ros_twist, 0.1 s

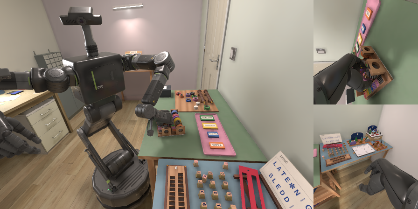R 379 -414 284, 12 45 -88, 97 -26 0, 21, tips 15 21 125, 15 71 125, 6 43 75, -10 40 66, -21 39 60. L 421 124 51, -41 43 -80, -72 -69 0, 24, tips 14 -20 124, 15 -72 125, 6 -45 63, -11 -43 56, -22 -42 51. Base. Camera 847 -412 547, -59 66 -46, 76 64 -6

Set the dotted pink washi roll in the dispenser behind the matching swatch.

right_twist: {linear: {x: 0.000, y: 0.000, z: 0.000}, angular: {x: 0.00, y: 0.00, z: 0.00}}
right_gripper: {position: 0.021}
right_thumb: {thumb_x: 0.000, thumb_y: 0.000, thumb_z: 0.000}
right_index: {index_x: 0.000, index_y: 0.000, index_z: 0.000}
right_middle: {middle_x: 0.000, middle_y: 0.000, middle_z: 0.000}
right_ring: {ring_x: 0.000, ring_y: 0.000, ring_z: 0.000}
right_little: {little_x: 0.000, little_y: 0.000, little_z: 0.000}
left_twist: {linear: {x: -0.008, y: 0.008, z: -0.002}, angular: {x: 0.00, y: 0.00, z: 0.00}}
left_gripper: {position: 0.008}
left_thumb: {thumb_x: 0.000, thumb_y: 0.000, thumb_z: 0.000}
left_index: {index_x: 0.000, index_y: 0.000, index_z: 0.000}
left_middle: {middle_x: 0.000, middle_y: 0.000, middle_z: 0.000}
left_ring: {ring_x: 0.000, ring_y: 0.000, ring_z: 0.000}
left_little: {little_x: 0.000, little_y: 0.000, little_z: 0.000}
cmd_vel: {linear: {x: 0.000, y: 0.000}, angular: {z: 0.00}}
